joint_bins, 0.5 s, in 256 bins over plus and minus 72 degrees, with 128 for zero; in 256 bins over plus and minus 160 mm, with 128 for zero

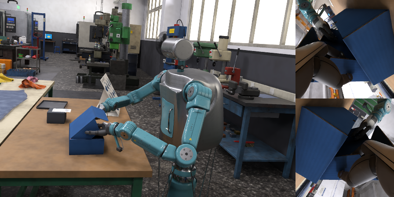R joints 45 49 -54 110 41 -10 -66, 592 -123 116, 97 15 -20, -15 99 3, 0, tips 14 42 121, 17 53 123, 5 55 122. L joints 27 30 -25 110 63 -31 -107, 592 112 116, 97 -16 -20, 16 99 -4, 2, tips 15 -38 122, 27 -54 124, 5 -56 123. Torso joints 245. Base. Camera 713 1451 577, -29 -94 -20, -96 27 9

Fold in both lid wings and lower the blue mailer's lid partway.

128 128 128 128 128 128 128 0 128 128 128 128 128 128 128 128 128 128 128 128 128 128 128 128 49 127 136 129 125 120 129 127 123 129 128 128 128 128
